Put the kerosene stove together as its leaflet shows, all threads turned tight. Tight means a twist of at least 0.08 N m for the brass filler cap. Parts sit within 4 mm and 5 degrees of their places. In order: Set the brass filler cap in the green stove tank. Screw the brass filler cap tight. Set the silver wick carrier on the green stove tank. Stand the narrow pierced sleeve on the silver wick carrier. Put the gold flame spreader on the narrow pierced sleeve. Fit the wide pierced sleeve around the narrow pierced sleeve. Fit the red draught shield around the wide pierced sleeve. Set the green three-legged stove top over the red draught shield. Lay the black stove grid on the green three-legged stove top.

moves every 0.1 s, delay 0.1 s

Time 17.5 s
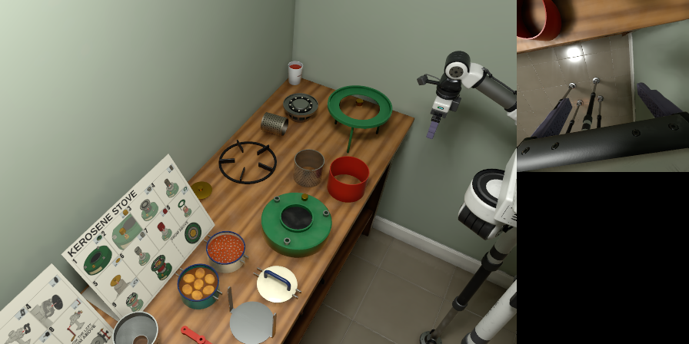C548 R643749527500600500548500588110e715731490

hold
R500497500
R500490500e500491500
R500482500e500482500
R500475500e500475500
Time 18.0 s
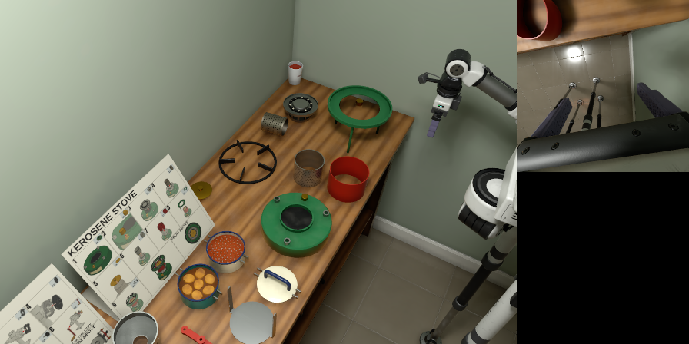C548 R643745527500600500548500588110e714727490

R500473500e500474500
R500474500e499476501
R500480500e500479500
R500489500e501486499
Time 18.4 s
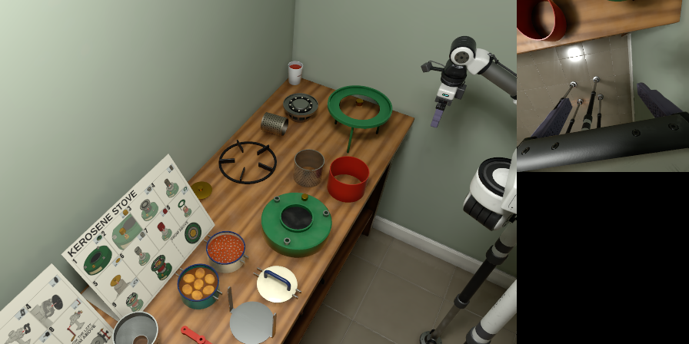C548 R643735527500600500548500588110e714717490

hold
hold
hold
hold
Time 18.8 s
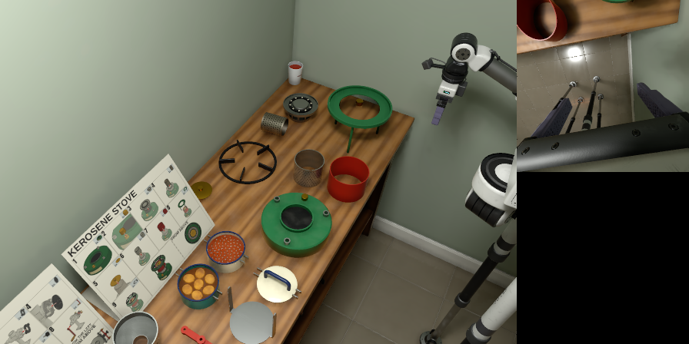C548 R643734527500600500548500588110e715716490

R500499500
B501500500
B508497499
B520491497
B535484494
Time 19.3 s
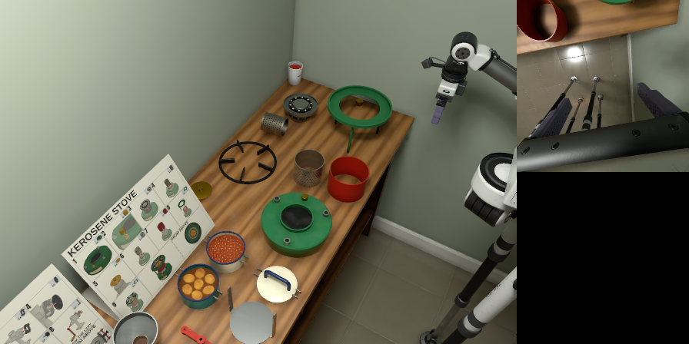C548 R641734529500600500548500588110e713716492

B547479492
B555476490
B558474490
B559473490
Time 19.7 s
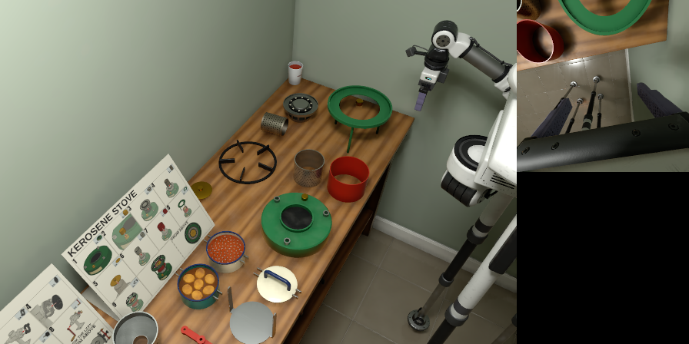C548 R631734549500600500550500586110e702716510

B555475491
B548479492
B537484494
B523490496
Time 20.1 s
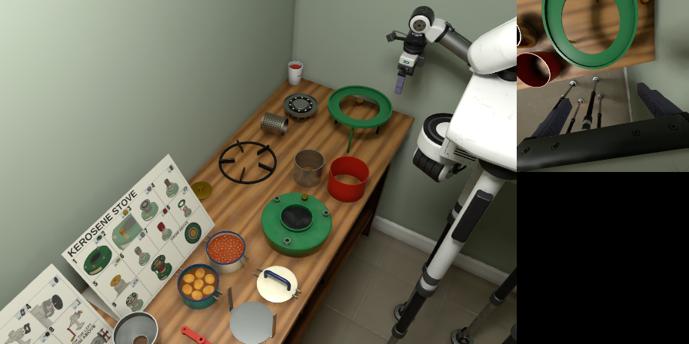C548 R621735568500600500552500585110e691716527

B509496498
hold
hold
hold
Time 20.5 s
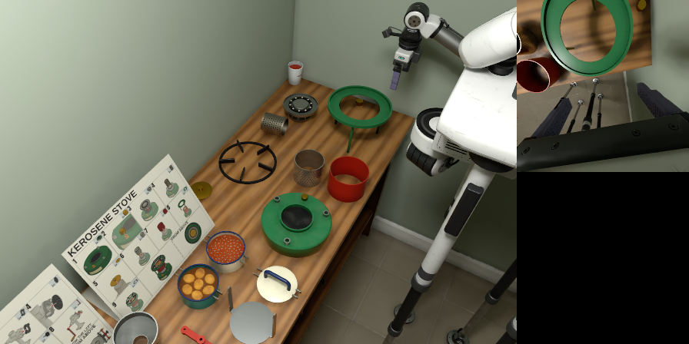C548 R620734570500600500553500585110e690716529

hold
hold
hold
R490507513499495496460e492480506
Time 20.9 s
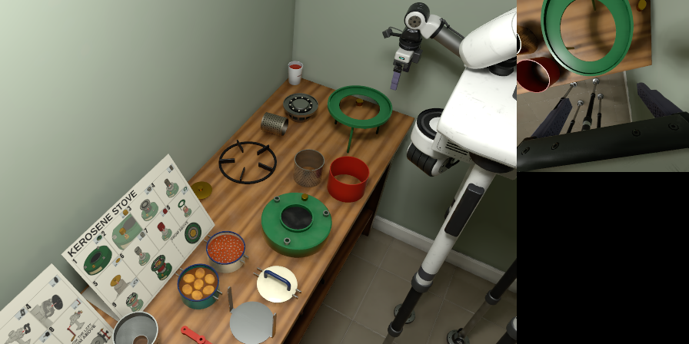C548 R620734570500600500553500585110e690716529

R480515527498490492460e481460513
R472521538498487489460e466447521
R470523542498486488500e456452526
R469524545499485487460e448471534
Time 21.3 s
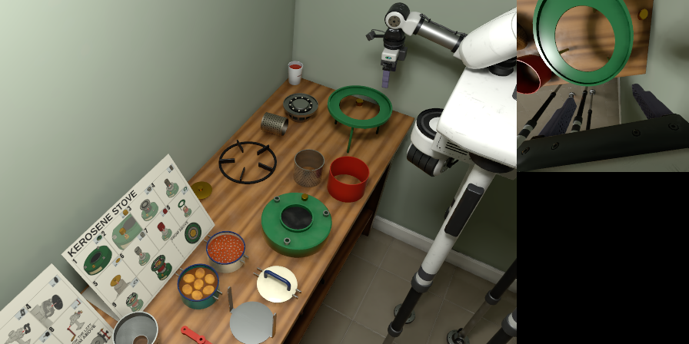C548 R611742583514599498539497592080e678699537

R469524546499484487462e445491538
R468524546498484487500e443504538
R468524546498484487500e440508534
R468524545498485487500e438511530
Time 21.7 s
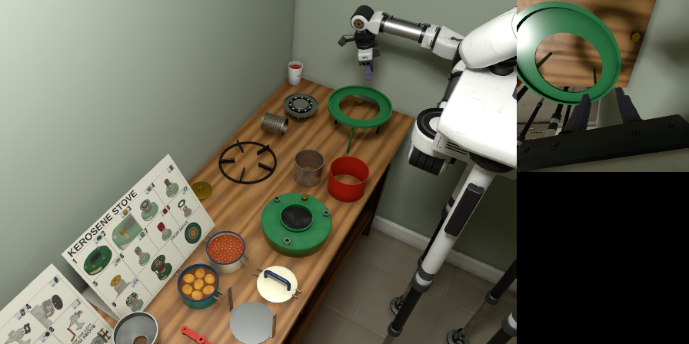C548 R598751601532595499517495598042e655698551

R468525546498484487500e436513525
R470526546498483487500
R473530545498483487500
R482536542499484487500
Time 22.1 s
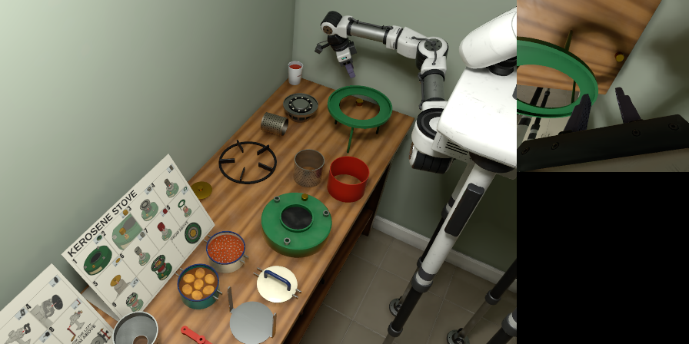C548 R587761619548588505495498600042e629704560

R492542538499486488500
R505547529500491493500
R515549520500496497500e493525503
R524548513
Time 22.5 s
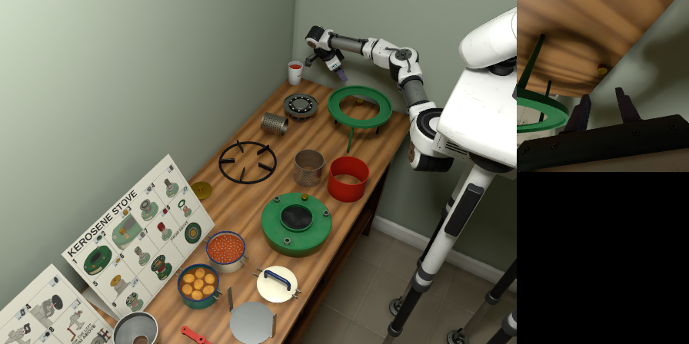C548 R587779631556582510482500598042e618716562

R527545508
R527541504
R522534503
R514520502
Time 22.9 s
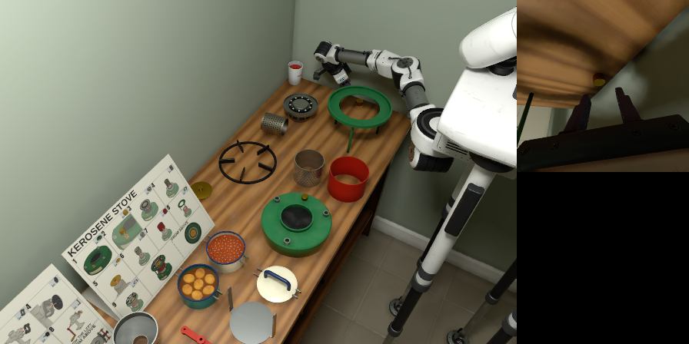C548 R598795634557582511481500598042e623724563

hold
hold
hold
hold
R510513498
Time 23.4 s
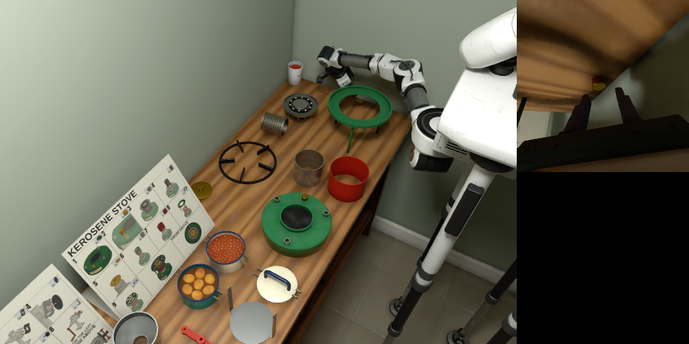C548 R599797634557582511481500598042e624725563

R520525496e515507499
R525531497
R520525500500500501460
R512517501500500501460
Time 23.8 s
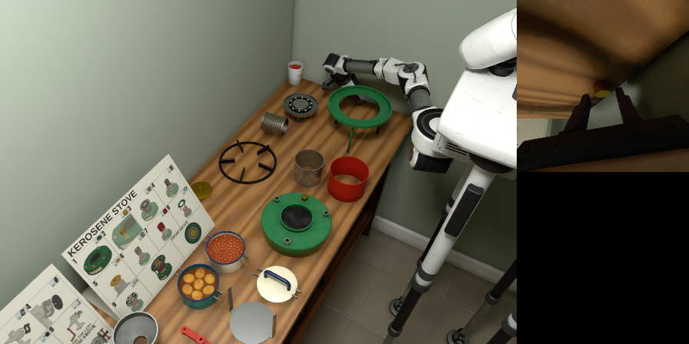C548 R607807633556582511481500598042e630728562

R506509501500500500460
hold
R500501500500500500471
hold
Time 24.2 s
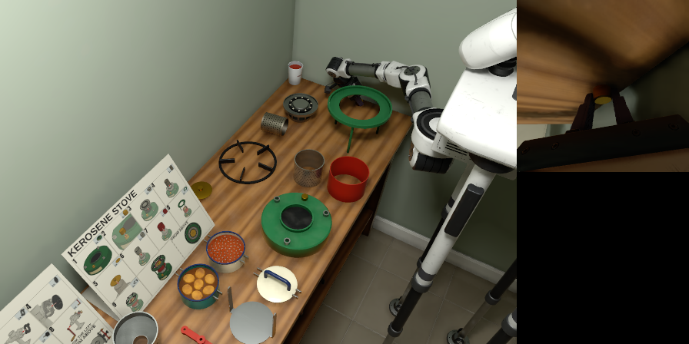C548 R608809634556582511481500598029e630730562

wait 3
R491488499
R483476498
R477466498
R477467498
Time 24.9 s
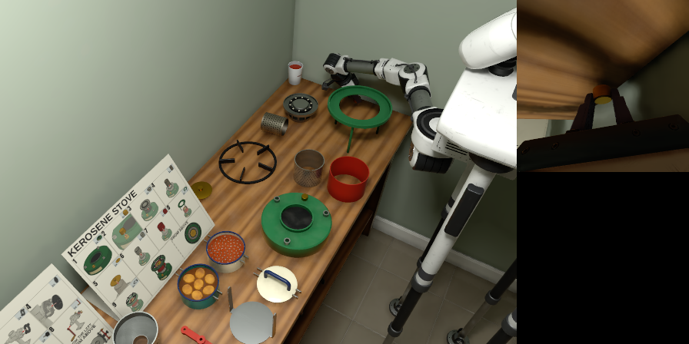C548 R603801633556582511481500598029e628726562

R476466498e485481501
R476466498
R477465498
R476468497
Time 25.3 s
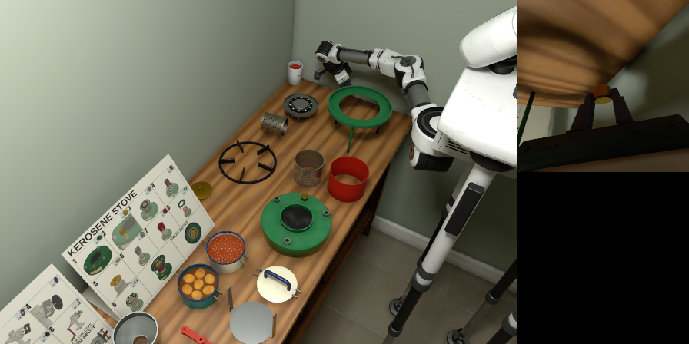C548 R593788632556582511481500598029e622719563

R474472494
R471478489
R464488479500497500500e487490498
R458495470500494500500e488490498
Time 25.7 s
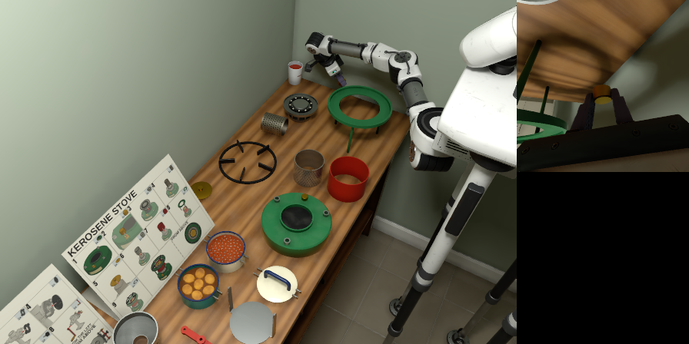C548 R582778628556582511480500598029e616715562

R455501463500491499500
R456501461500489500500
R458502460500488500500e489495499
R459501458499487500500e484486497
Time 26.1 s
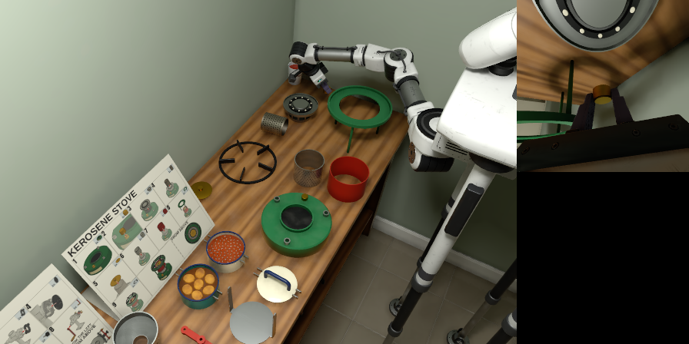C548 R564779612554582520466499594029e612713562

R460501456499487500500e483485496
R463502455500486500500e485488496
R466502454500486500500e486494497
R468501452500485500500e486495497
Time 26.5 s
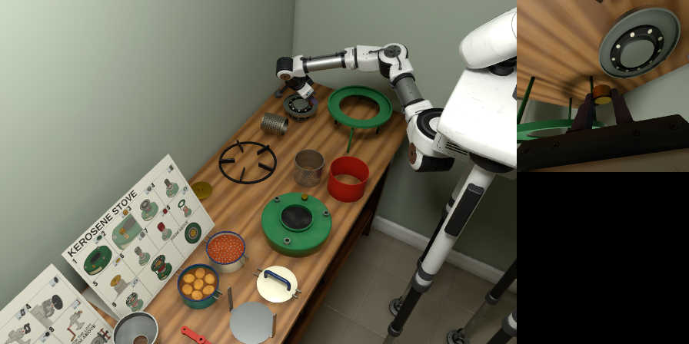C548 R549780594549582530449500586029e606708560

R470501450499485500500e487497497
R472502449499484500500e485496496
R476502448499484500500e484497496
R479501446500484500500e483495495
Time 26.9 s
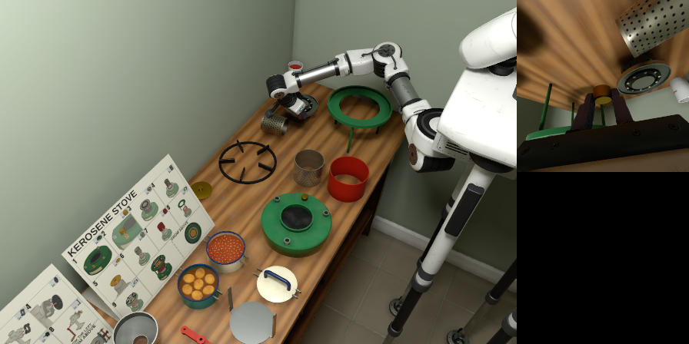C548 R538780574541582539431500572029e600706559

R483501445500484500500e483496495
R485501444500484500500e483498495
R488502443500485500500e479490491
R492502443499485500500e476483487
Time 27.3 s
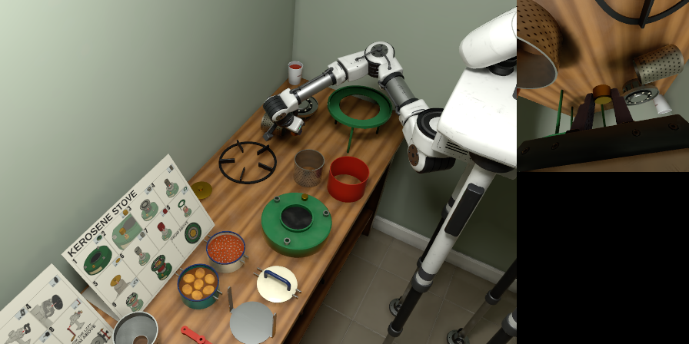C548 R532781552531582548417500555029e593704556

R496501442499485500500e476485487
R498501442499486500500e476494489
R501502442500487500500e474500489
R503502442500487500500e472503487
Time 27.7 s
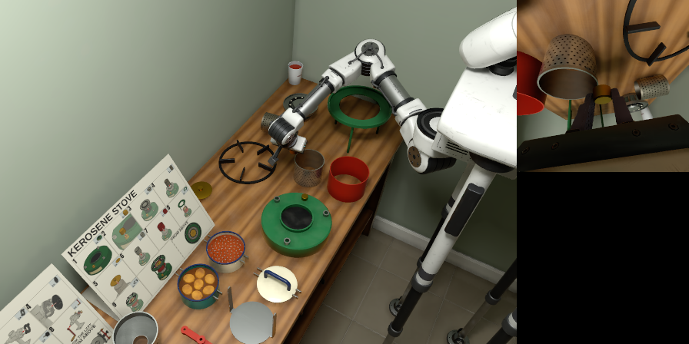C548 R531781528521582553407500538029e583700551

R506501442500488500500e471502485
R508501442499489500500
R511503443500490499500e466503480
R513506446500492499500e464494473
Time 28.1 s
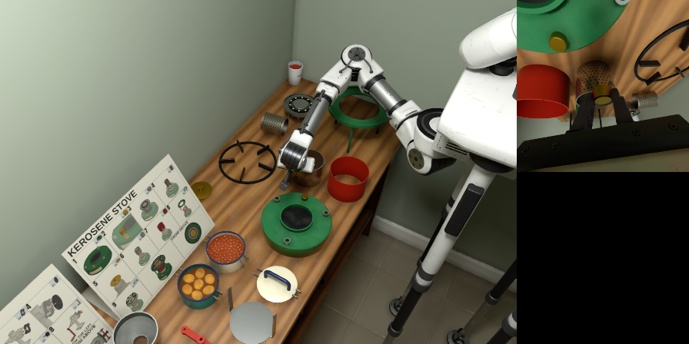C548 R534782505512582556403500522029e570701545

R512513457e467495473
R508518471499499500500e476504481
R504515486499500500500
hold
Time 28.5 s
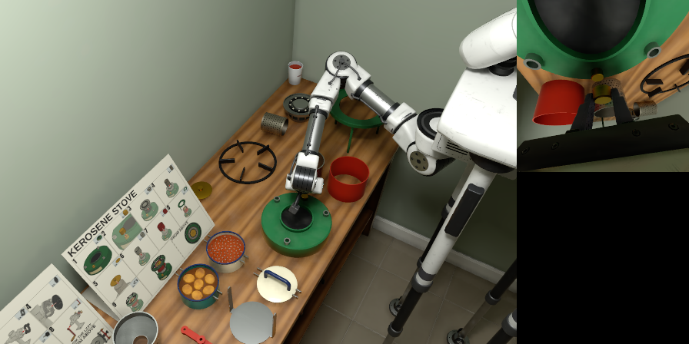C548 R537788492511582556402500518029e560702536

hold
hold
R501506500
R501511500499500499500
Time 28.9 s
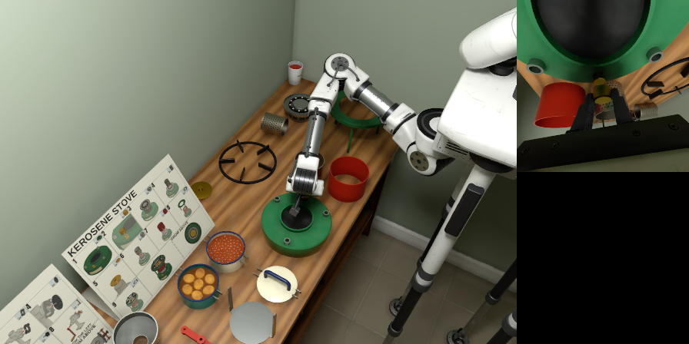C548 R538788492510582556402500519029e560702536

R501513500
R500511500
R500510500
R500509500
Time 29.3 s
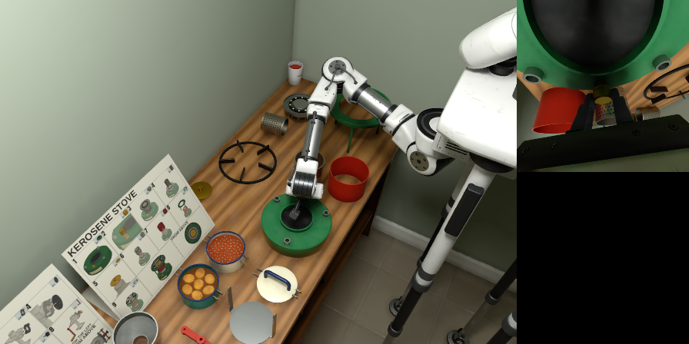C548 R538793492511582556402501519029e559706537

hold
R500502500
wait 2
R500501500500500500513
R500500500498500501500
R500501500489500503500
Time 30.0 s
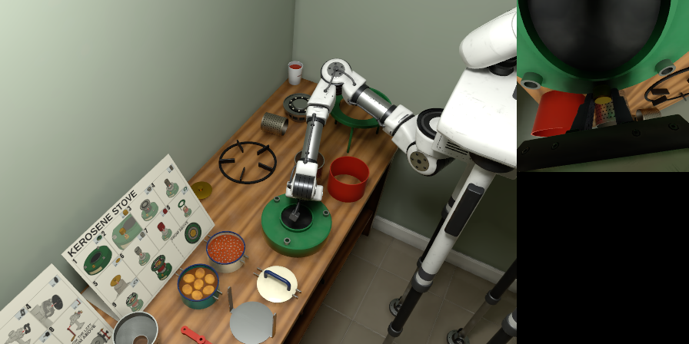C548 R538794492511582556402501518029e559707537

R500502500479500505500
R500503500473500506500e556506542
R500502500471500506500
R499502499471500505500
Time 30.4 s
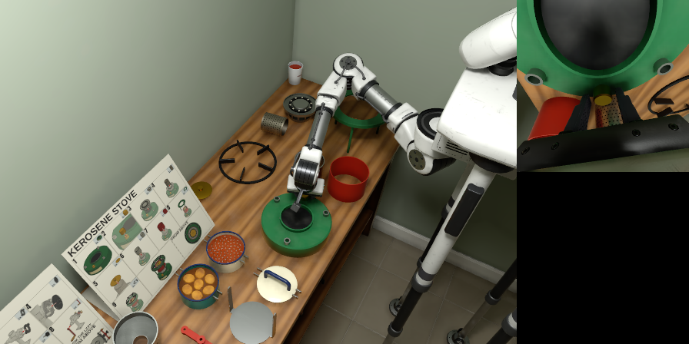C548 R538795492506595530402500518042e578709551

R499501499473500505500
R499501500483500504500
R500500500493500502500
hold
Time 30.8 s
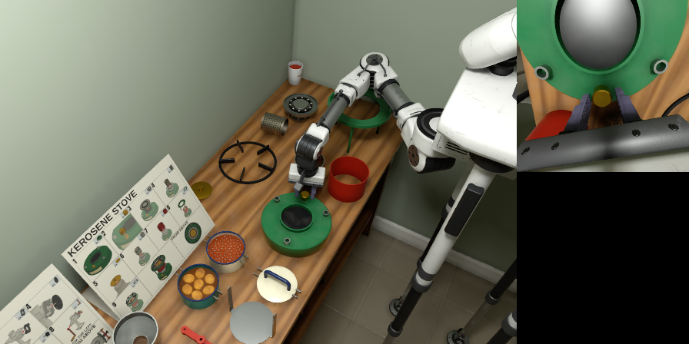C548 R538796492500600500402500518042e595716559

hold
hold
R500501499500500500460
R500502498500500500460
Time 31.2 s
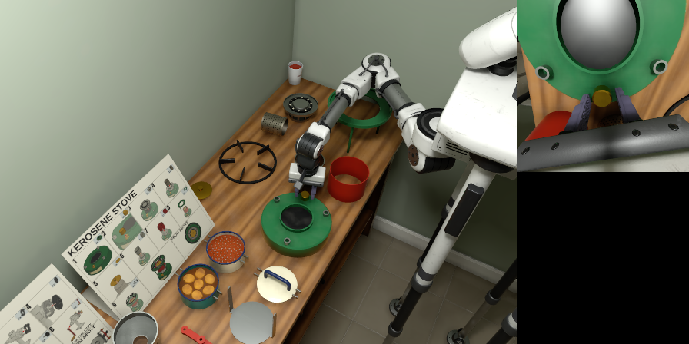C548 R538796492500600500402500518042e595716559

R500502499500500500460
R500501500
R500501500500500500462
hold
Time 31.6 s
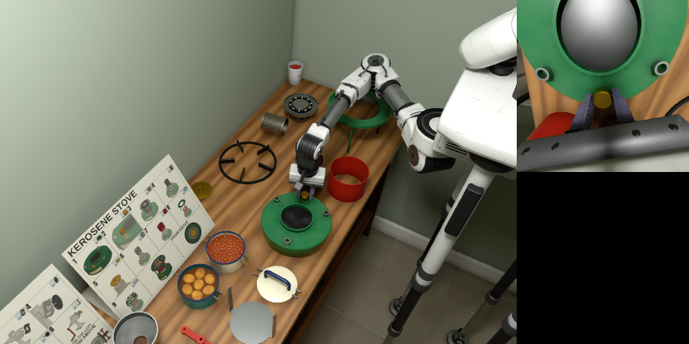C548 R538796491500600500402500518029e594717559

hold
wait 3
R500502500500523500500e501499501
R500502500500546500500
R500502500500560500500
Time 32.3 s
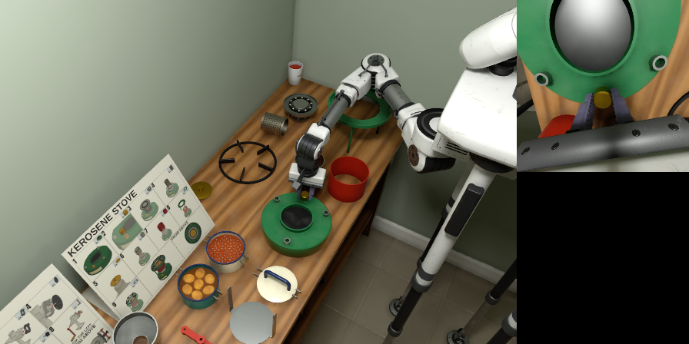C548 R538796491500600500411500545029e594717559

R499502500500561500500e502507502
R499502500500562500500
R499502500500562500500e502506502
R499502500500562500500
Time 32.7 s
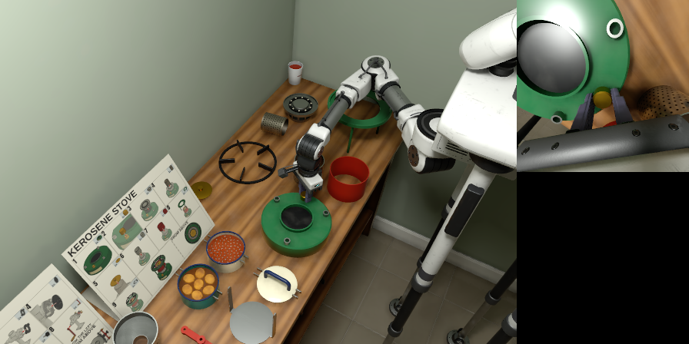C548 R538796491500600500474500597029e595720559

R499502501500561500500
R499502501500561500500e501507501
R499502501500562500500
R499502501500562500500e502509502
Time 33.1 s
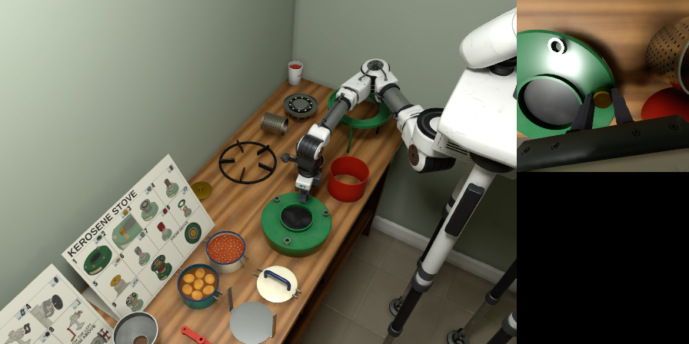C548 R538796491500600500554500584029e595722559

R499502501500562500500
R499502502500561500500e504509502
R499502502500561500500
R500502502500562500500e502509500
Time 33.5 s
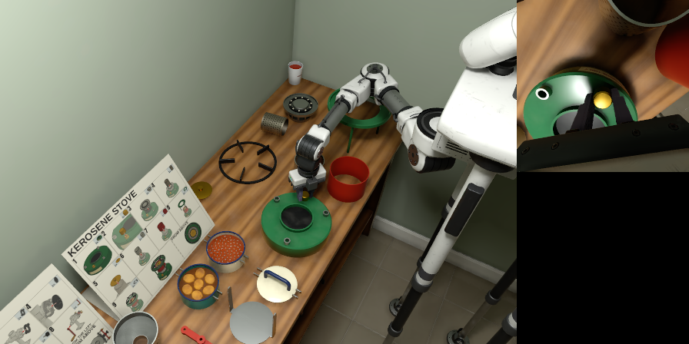C548 R538796491500600500599500516029e595726559

R500502502500558500513
R500502502500539500500
hold
hold
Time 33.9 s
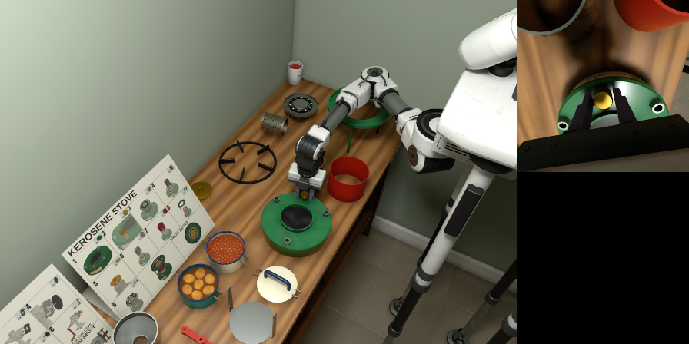C548 R538797491500600500593500462042e596730560

R500500500500497500500
R500500499500477500500e500493501
R500500499500455500500
R500499500500442500500
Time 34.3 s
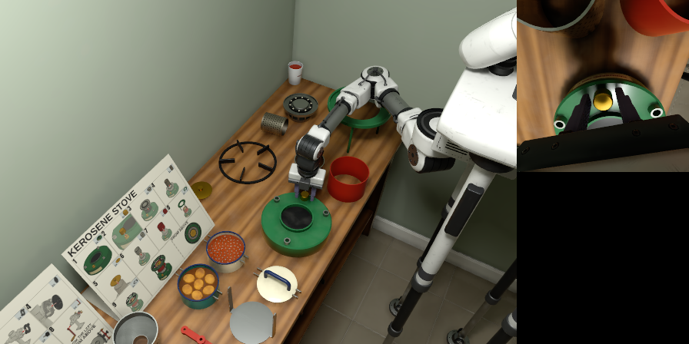C548 R538797491500600500600500491042e596727560

R500500500500440500500e498489500
R500500501500439500500
R500500500500439500500
R500500500500439500500e499491500
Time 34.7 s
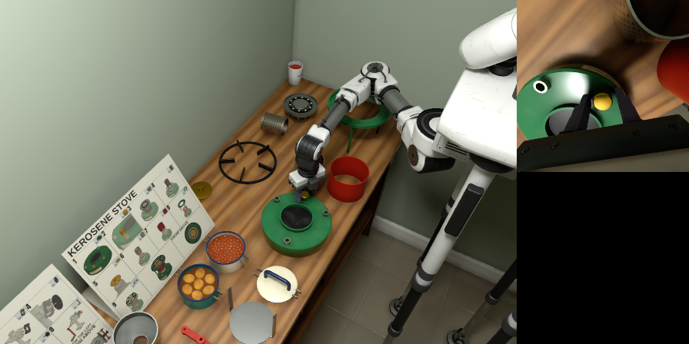C548 R538797491500600500574500568042e595724560

R500500500500439500500
R500500500500439500500e499490500
R500500500500440500500
R500500500500440500500e498492499
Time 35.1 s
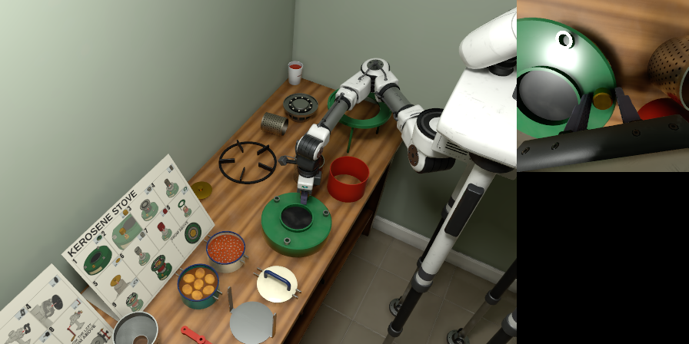C548 R538797491500600500499500600042e595721559

R500500499500439500500
R500500500500439500500e498490499
R500500500500439501500
R500500500500439501500
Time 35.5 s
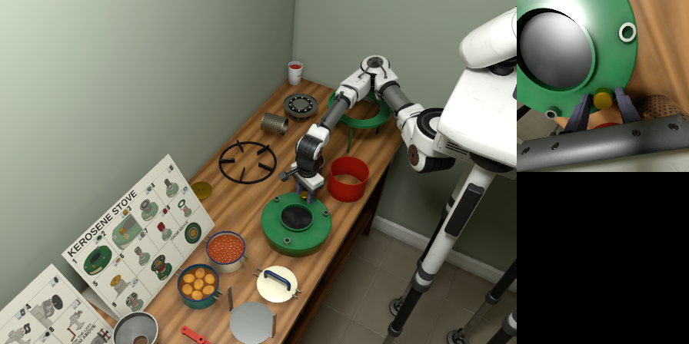C548 R538797491500600500425500566042e594717559

R500500500500439500500e500494500
R500500500501439500500
R500500500501439500500e498492499
R500500499500439500500
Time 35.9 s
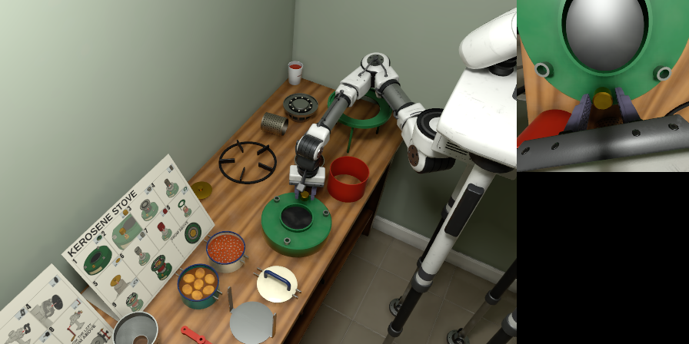C548 R538797491500600500401500489042e594715559

R500500500500440500500e499493499
R500500500500440500500
R500500500500439500500e500493500
R500500500500439500500
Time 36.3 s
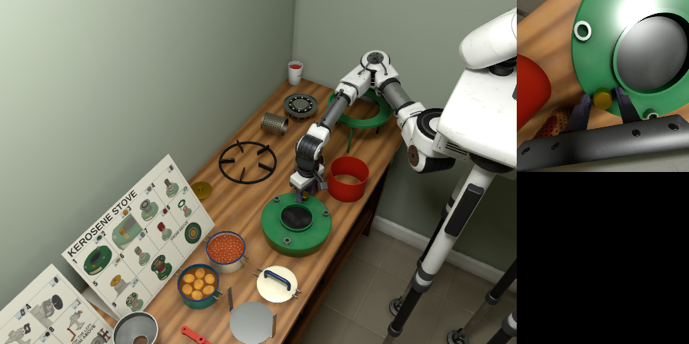C548 R538797491500600500442500419042e593713558

R500500500500443500500e500494500
R500500500500463500500
R500500500500484500500
hold
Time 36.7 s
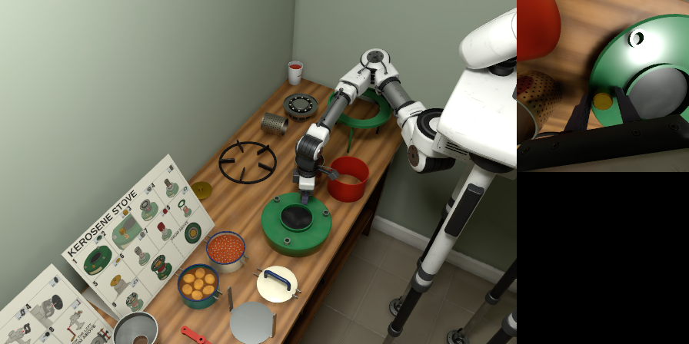C548 R538797491500600500492500400042e593712558

R500500500500500500460
R500500500500501500460
R500500500500500500460
hold
R500500500500500501461
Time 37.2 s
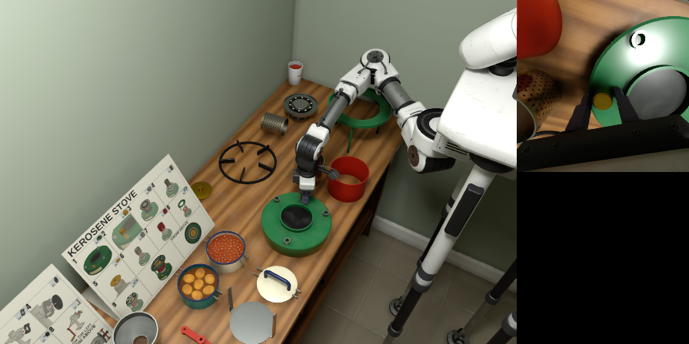C548 R538797491500600500493500400029e593712558

hold
R500500500500504500500
R500500500500523500500
R500500500500545500500e502503502
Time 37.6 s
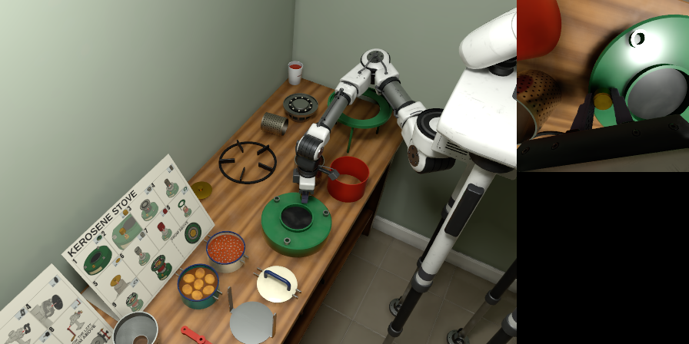C548 R538797491500600500481500402029e593712558

R500500500500558500500
R500500500500560500500e502503502
R500500500499561500500
R500500500499561500500e502504501
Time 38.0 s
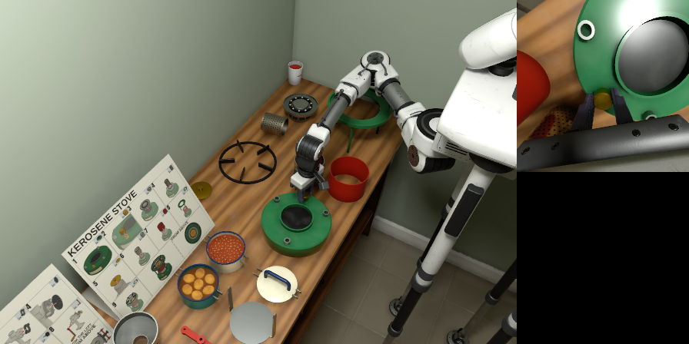C548 R538797491500600500416500446029e593714558

R500500500499561500500
R500500500500561500500
R500500501500561500500e501505501
R500500501500561500500
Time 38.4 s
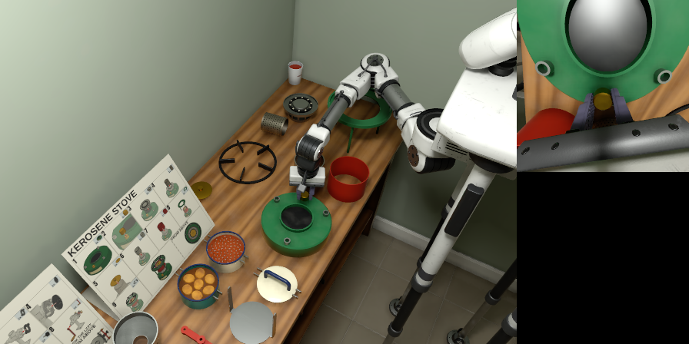C548 R538797491500600500404500526029e594717559

R500500501500561500500e503505502
R500500500499561500500
R500500500500560500500e501507501
R500500500500560500500e502506502
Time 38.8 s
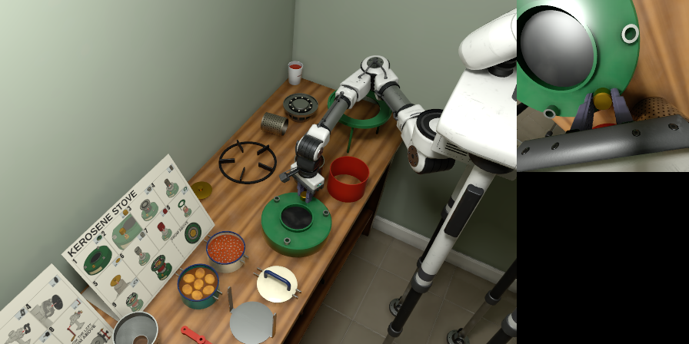C548 R538797491500600500455500589029e594719559

R500500501499561500500
R500500501499561500500e502507500
R500500500499561500500
R500500500500561500500e502508502
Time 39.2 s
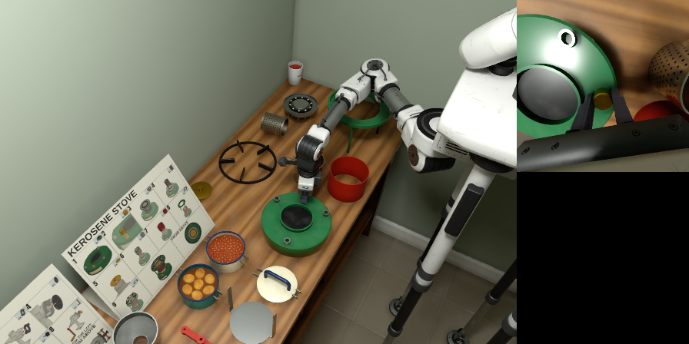C548 R538797491500600500536500593029e595722559

R500500500499561500500e503509502
R500500500499561500500
R500500500500561500500e502508501
R500500500500561500500
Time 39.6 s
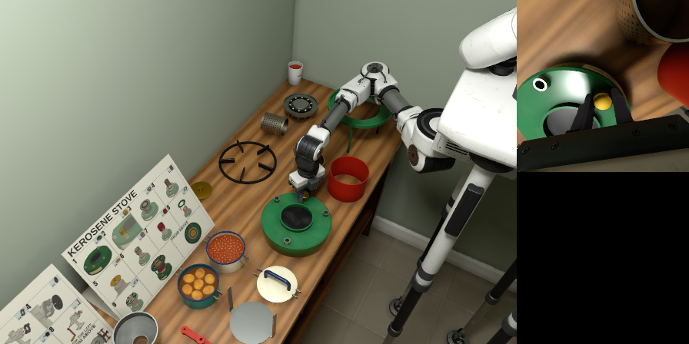C548 R538797491500600500594500535029e595726560

R500500500500561500500
R500500500500557500500e503510501
R500500500500537500500
R500500500500516500500
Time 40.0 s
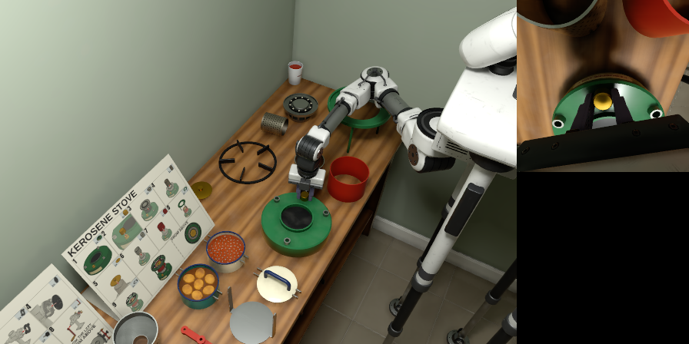C548 R538797491500600500593500464029e596729560

hold
hold
R500500500500499500513
hold
